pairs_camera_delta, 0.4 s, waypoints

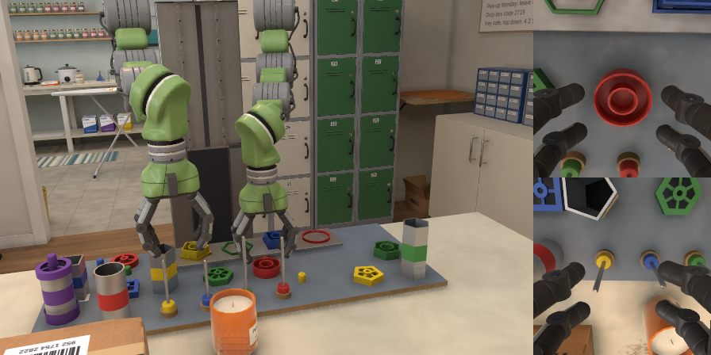R -154 111 780, 4 95 31, 96 -12 25, 57, tips 19 -37 147, 18 36 146, -18 36 147, -18 -36 147. L -2 149 919, 4 95 30, 97 -11 21, 60, tips 18 38 147, 18 -38 146, -18 -38 146, -18 38 146. Base. Camera 1335, -3 -95 -30

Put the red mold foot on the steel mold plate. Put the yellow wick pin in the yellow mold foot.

R: position x=-17 y=+9 z=-35 rotation rx=-0.7 ry=+0.1 rz=-0.1 grip=+1 index index_x=+0 index_y=+0 index_z=+0 middle middle_x=+0 middle_y=+0 middle_z=+0 ring ring_x=+0 ring_y=+0 ring_z=+0 | L: position x=+0 y=+0 z=+0 rotation rx=-0.3 ry=+0.0 rz=+0.1 grip=+1 thumb thumb_x=+0 thumb_y=+0 thumb_z=+0 index index_x=+0 index_y=+0 index_z=+0 middle middle_x=+0 middle_y=+0 middle_z=+0 ring ring_x=+0 ring_y=+0 ring_z=+0 | base forward=+0 left=+0 turn_left=+0.0
